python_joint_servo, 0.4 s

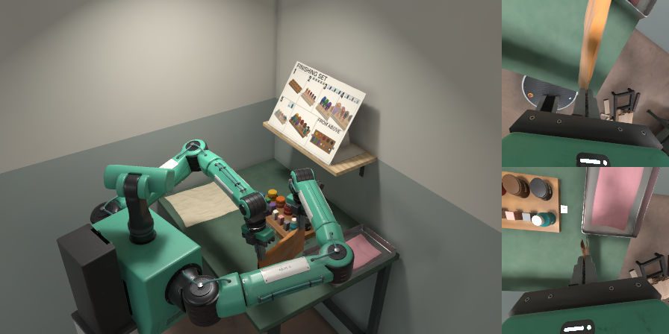R joints 97 32 -85 90 -85 100 -124, 627 -150 188, -1 -3 -100, 5 -100 3, 3. L joints 105 2 -89 105 102 -78 105, 403 -159 187, 1 -18 -98, 4 -98 18, 3. Torso joints 542. Base. Camera -459 -986 1321, 59 60 -54, 71 -71 -1
right.servo_j([1.688, 0.558, -1.488, 1.573, -1.486, 1.746, -2.168])
right.gripper.move(0.003)
left.servo_j([1.830, 0.036, -1.556, 1.828, 1.775, -1.359, 1.832])
left.gripper.move(0.003)
torso.move(0.542)
base.move(0.000, 0.000, 0.000)

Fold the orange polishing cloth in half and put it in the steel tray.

right.servo_j([1.687, 0.552, -1.488, 1.570, -1.486, 1.745, -2.165])
right.gripper.move(0.005)
left.servo_j([1.830, 0.035, -1.555, 1.829, 1.775, -1.358, 1.833])
left.gripper.move(0.006)
